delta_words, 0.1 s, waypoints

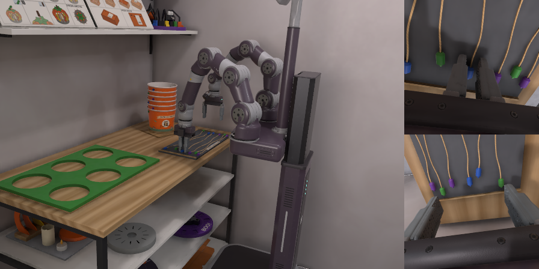R 91 515 2078, 1 100 -1, -92 2 40, 94. L -58 607 1751, -1 100 0, 91 1 -41, 18. Base. Camera 628, 2 29 96, 100 -6 0

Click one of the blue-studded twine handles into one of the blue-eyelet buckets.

R left 1 down 1 near 2 tipaway 0 L right 0 tipaway 0 close 18 B500500500
